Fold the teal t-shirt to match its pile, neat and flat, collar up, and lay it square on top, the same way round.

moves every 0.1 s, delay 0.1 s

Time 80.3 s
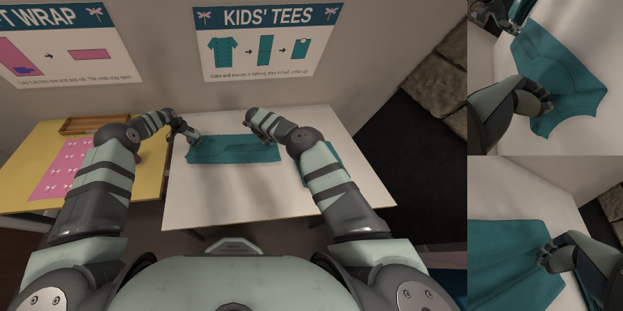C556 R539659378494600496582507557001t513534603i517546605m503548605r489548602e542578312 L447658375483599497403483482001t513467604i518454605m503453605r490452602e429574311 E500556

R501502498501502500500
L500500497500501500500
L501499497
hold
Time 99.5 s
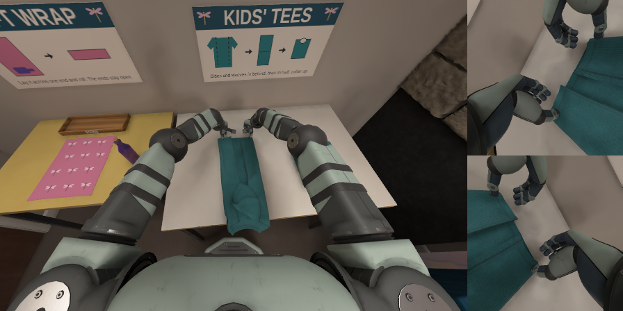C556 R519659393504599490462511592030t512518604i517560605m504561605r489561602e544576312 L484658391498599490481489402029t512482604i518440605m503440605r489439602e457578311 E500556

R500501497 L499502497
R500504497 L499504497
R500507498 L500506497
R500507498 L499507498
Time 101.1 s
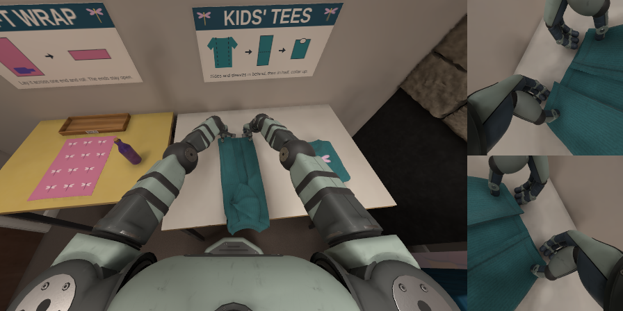C556 R519666394504599490462510592030t512518604i517560605m504560605r489561602e541588311 L484665393499600490482490402029t512482604i518440605m503440605r489439602e462589309 E500556

R501502495497500499500t501510499i500497500m500498500r500494500 L497503495494500501500t501490498i500503499m500502499r500506500e503517493
R500502494496500498500t502518495i500491498m500495499e498517494 L498503493495500502500t502481495i499508498m500504499e501508496
R500502493t502519494i500489498m500494499r500497500e499514496 L499503492497500502500t502474491i499513497m500507498e499496501
R501501493498500499500t502523490i500486496m500492498r500497500e501504498 Lt502477490i499513496m500507498r500502500e497492503
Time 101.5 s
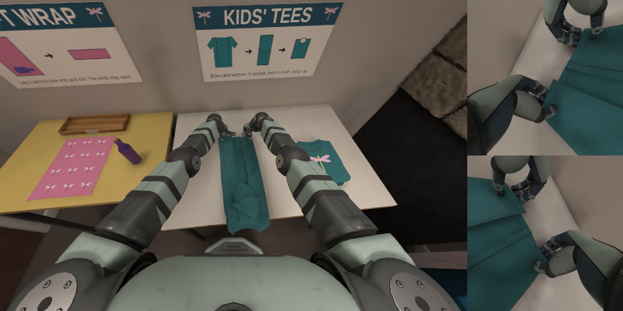C556 R519666393505599487463514592012t514530602i517554604m504556604r489555602e539592309 L484665392498599486481486403011t514469602i517447603m503444604r489445602e464592308 E500556

Rt502518492i500489496m500493498r500497500e502496501 L498501494t502484493i500510497m500506499r500503500
R502500494i499490496m500494498r500496500 L498501493i500510497m500505499r500504500
Rt501513494i499489496m500495498r500496500 L498501493t502487494i500511496m500505499r500504500
Ri499488496m500495499 L498501493t502487494i500513496m501506499r500503500
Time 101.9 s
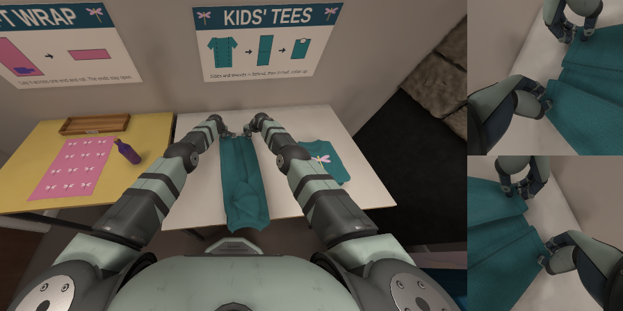C556 R519667392506599486463515592000t514539599i518550603m504550603r489552602e540592309 L484665391497599485481485403000t514461599i517449603m503449603r489447602e463588309 E500556

R502500495t502514494i500487496m500494499r500497500 Lt502486493r500503500
R502501494t502514493i500486495 L498502494i499514496m501506499
Rt502515492i499485495m501493498r500498500 Lt501484492i499515495m500507498r500503500
R501501494t501516492r500498500 L498502494
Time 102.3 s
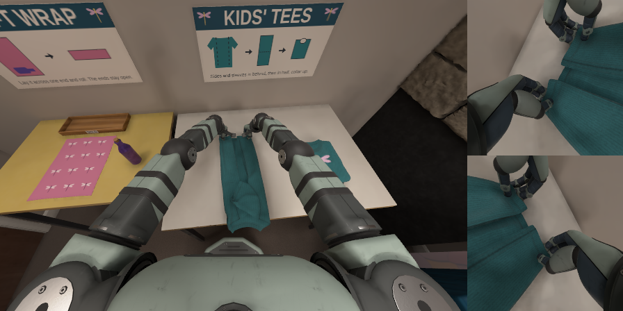C556 R520667392506599486463515592000t515540600i518550604m503549604r489548602e541588310 L484665391497599485481485403000t515461600i518450604m504450604r489451602e462585310 E500556

Ri499485494r500498500 L498503494t502483491i499515494m500507497r500502500
Rt502517491i500484493m500493497r500498500 Li498516494m500507497r500502500
Rr500498500
Rt501517491 Lt502483491
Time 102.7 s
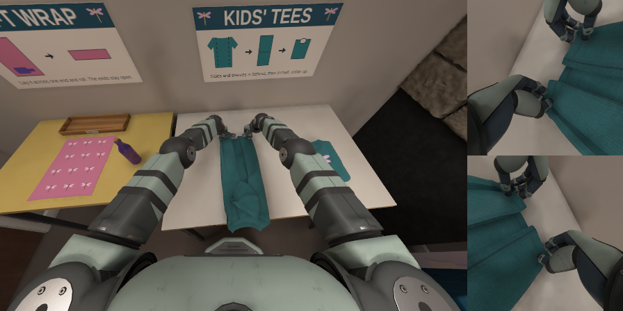C556 R520667392506599486463515592000t515540600i519550605m504548604r489546602e541586311 L484665391497599486481485403000t515460600i519450605m503453603r489454602e461584310 E500556

Ri497484494 Li497516493m501505498r500501500
L499503494r500501500
Rr500499500 Lt502482491
Rt502518490m501493497 Li498517493m500505498r500501500
Ri497484493
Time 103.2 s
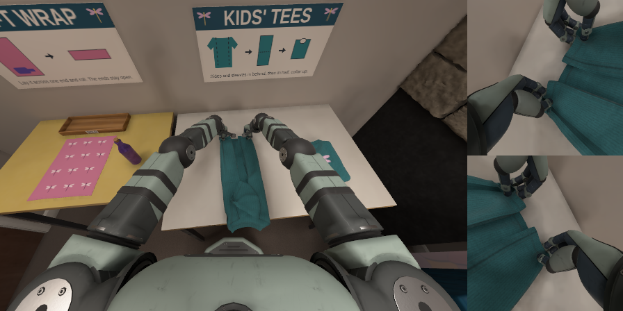C556 R520667392506599486463515592000t515540601i520549605m503547604r489545602e541586311 L484665390497599485481485403000t514459600i518450605m504454603r489455602e461583310 E500556

Rm500492497 Lr500501500
R500502496r500499500 Lt503482490m500506498
Rt501519490i495484493 Li499519492r500501500
hold
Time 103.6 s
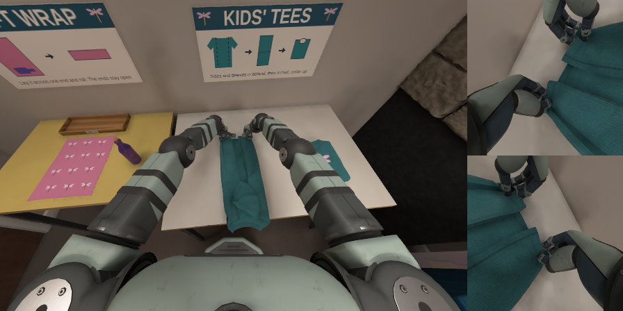C556 R520667392506599486463515592000t515541601i522548605m503545604r489543602e541586311 L484665390497599485481485403000t513459601i517450605m503454604r489456602e461583310 E500556

Lm501506497
Ri498483493r500499500 Lt502482490i494517493m501506497r500501500
Ri498482492 Li493516493
Rt502519489m502493496
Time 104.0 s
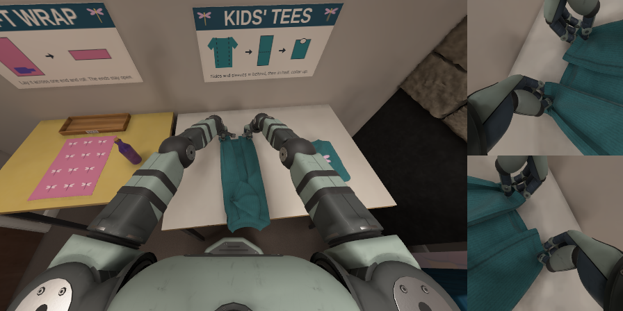C556 R520667392506599486463515592000t514541601i522548605m502546604r489543602e541586311 L484665390497599485481485403000t515459601i524453605m503456604r489457602e461583310 E500556

Ri493485493m501492496 Lt502481489r500501500
Ri493486494m501492496 Li496517492
hold
Ri495485493
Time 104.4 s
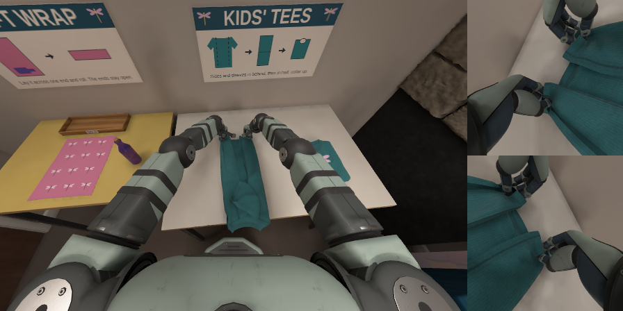C556 R520667392506599486463515592000t514542601i522546605m503546605r489542602e541586311 L484665390497599485481485403000t512458601i519452605m503455604r489458603e461583310 E500556

Rr500499500
L497503497
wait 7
R500498496501500500500 L496500496501499500500
R501494495503500501500 L497496495503499499500
R501489495505500502500 L498491494505500499500
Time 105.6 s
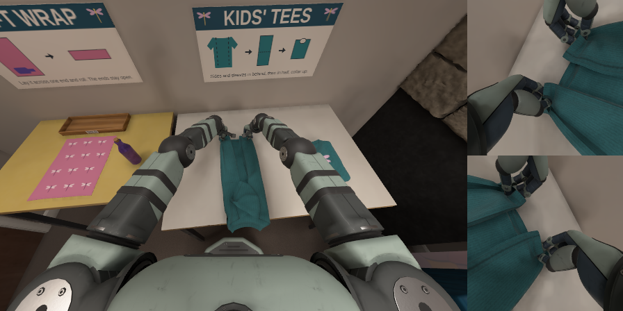C556 R520666391506599486463515592000t514542601i523546605m503546605r489541602e541584311 L484665390497599486481486403000t512458601i519452605m503455604r489458603e461582311 E500556

R501485493505500502500 L499486493506500499500e486478504
R501483492505500502500 L500483492505500499500e487480503
R501483492504500502500 L500482492504500499500
R501483492 L500483492
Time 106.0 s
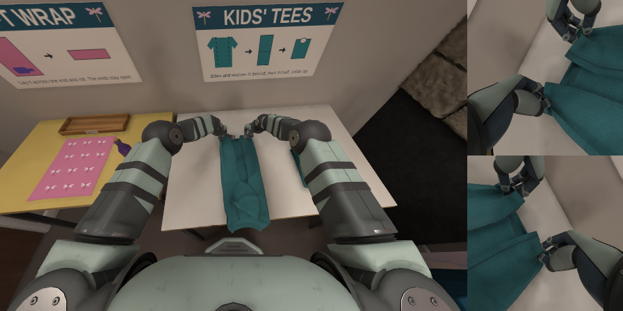C556 R520661389503600493463507592000t514542601i523546605m503546605r489541602e544570312 L484660388499600493481493402000t512458601i519452605m503455604r489458602e455570312 E500556

R501483491e497481498 L501484491
R501484490e497482498 L500484491
R501485490e501485498 L500484490
R501486490 L500486490
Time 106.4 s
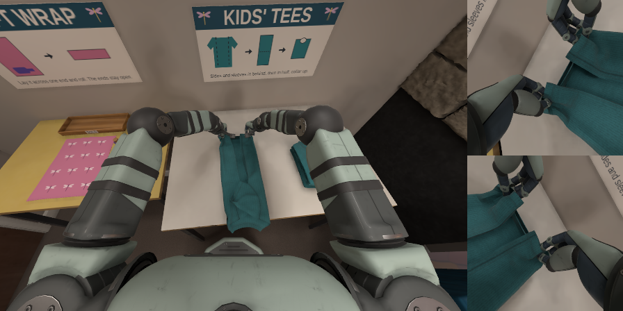C556 R520655386502600495462505593000t514542601i523546605m503546605r489541602e544560311 L484653384499600495481495402000t512458601i519452605m503455604r489458602e452561311 E500556

R501487490 L501488490
R501489492 L500489492
R500492493 L500492493
hold
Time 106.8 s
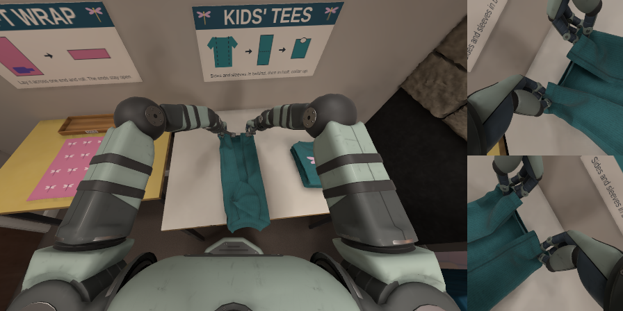C556 R521649383502600495463505593000t514542601i523546605m503546605r489541602e545553310 L484648381499600495481495402000t512458601i519452605m503455604r489458602e451555310 E500556

R500498498
L499499498
hold
hold
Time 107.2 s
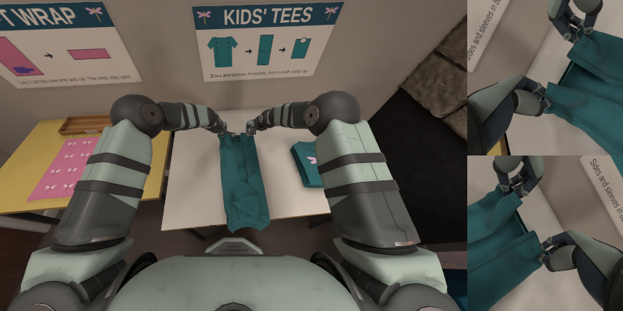C556 R521648382502600495463505593000t514542601i523546605m503546605r489541602e545551309 L484647380499600495481495402000t512458601i519452605m503455604r489458602e451553310 E500556

L500499499
hold
R500499499
R499499500
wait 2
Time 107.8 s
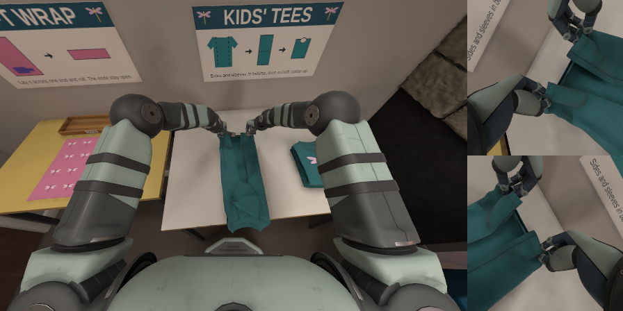C556 R521648382502600495463505593000t514542601i523546605m503546605r489541602e545551310 L484647380499600495481495402000t512458601i519452605m503455604r489458602e451553310 E500556

hold
hold
R501495495501500500500 L500495495501500500500
R501490492502499500500 L500490492502501500500
R501486489503499501500 L500486489503501499500
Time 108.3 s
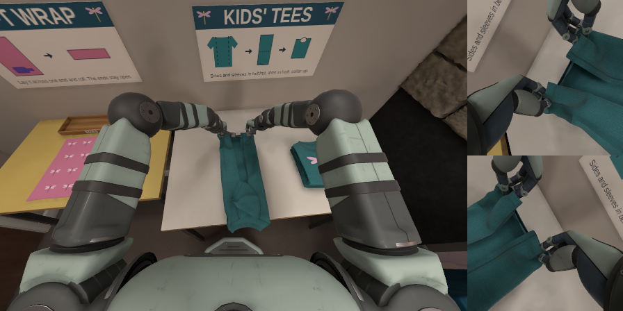C556 R521647381502600496462504593000t514542601i523546605m503546605r489541602e545550309 L485646379499600496481496402000t512458601i519452605m503455604r489458602e450552310 E500556

R502484486504500502500 L501484486504501499500
R502482484504500502500 L501483484504501499500
R502482483504499502500 L501483482504501499500
R502483481503499501500 L501483481504501499500
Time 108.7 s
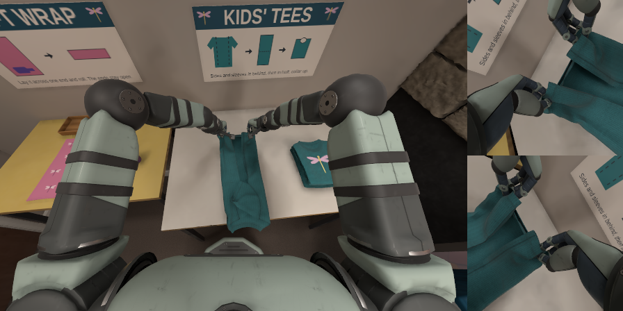C556 R522641377500600501462499592000t514542601i523546605m503546605r489541602e547542306 L485640375500600501479501402000t512458601i519452605m503455604r489458602e448545307 E500556

R502484480503499501500 L501484480503501499500
R502485479 L502485479
R502486479 L502486479
R502488480 L502488481
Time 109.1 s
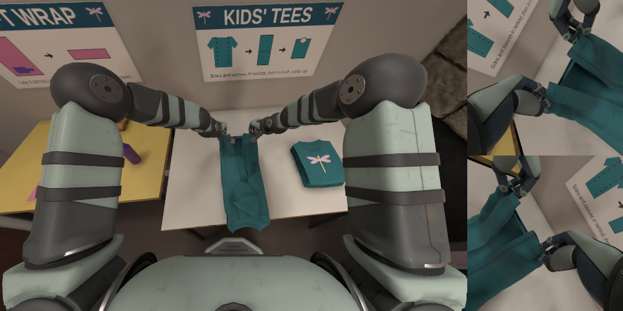C556 R522634368498600505460495592000t514542601i523546605m503546605r489541602e549533302 L486632366502600505478505403000t512458601i519452605m503455604r489458602e445536304 E500556

R502490482 L501490482
R502492485 L501492484
R501494487 L501494487
R501496492 L500496492
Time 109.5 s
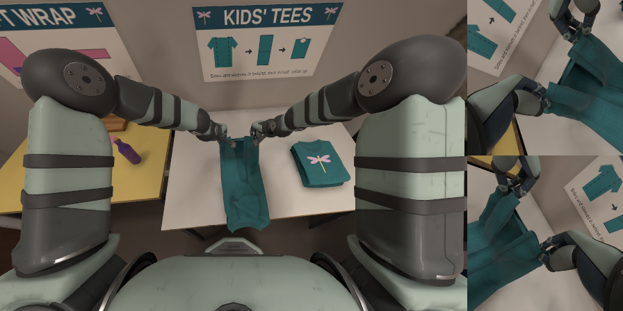C556 R523630361498600505460495592000t514542601i523546605m503546605r489541602e550526298 L487629359502600505478505403000t512458601i519452605m503455604r489458602e444531301 E500556

L500498497
hold
hold
hold
